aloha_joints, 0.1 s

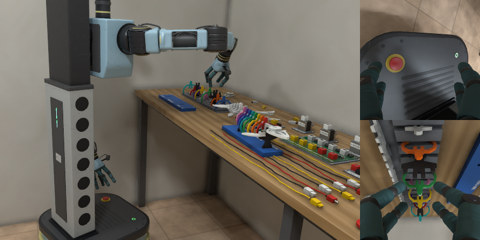R joints 98 52 -102 87 -68 64 50, 559 -198 881, 15 42 -90, -94 35 0, 41, tips 19 -29 131, 19 28 131, -19 28 131, -19 -28 131. L joints -15 15 -45 45 -60 13 -161, 126 108 345, 19 -49 -85, -5 -87 49, 112, tips 19 66 131, 19 -66 131, -19 -66 131, -19 66 131. Torso joints 598. Base. Camera -768 -1312 1173, 68 68 -27, 72 -69 5
[-0.267, 0.264, -0.781, 0.786, -1.040, 0.224, -2.818, 1.00, 0.019, 0.066, 0.131, 0.019, -0.066, 0.131, -0.019, -0.066, 0.131, -0.019, 0.066, 0.131, 1.707, 0.915, -1.778, 1.525, -1.191, 1.112, 0.870, 0.37, 0.019, -0.029, 0.131, 0.019, 0.028, 0.131, -0.019, 0.028, 0.131, -0.019, -0.028, 0.131, 0.598, 0.000, 0.000, 0.000]

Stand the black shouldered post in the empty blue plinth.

[-0.267, 0.264, -0.781, 0.786, -1.040, 0.224, -2.818, 1.00, 0.019, 0.066, 0.131, 0.019, -0.066, 0.131, -0.019, -0.066, 0.131, -0.019, 0.066, 0.131, 1.685, 0.901, -1.785, 1.510, -1.199, 1.098, 0.854, 0.27, 0.019, -0.023, 0.131, 0.019, 0.023, 0.131, -0.019, 0.023, 0.131, -0.019, -0.023, 0.131, 0.598, 0.000, 0.000, 0.000]
